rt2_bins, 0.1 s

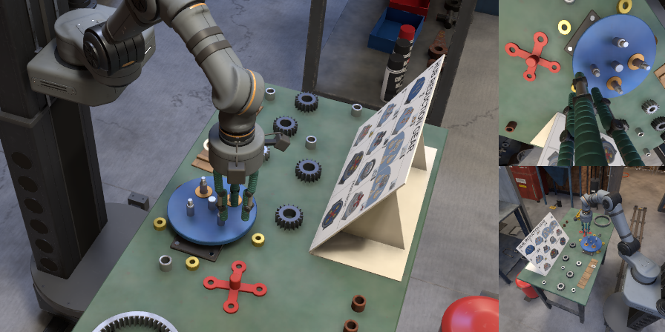R 538 -292 107, 0 1 -100, -99 16 1, 33. Base. Camera 854 -1175 1135, -22 68 -70, 94 34 3

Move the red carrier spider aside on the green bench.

0 135 112 121 128 128 93 190 128 128 128
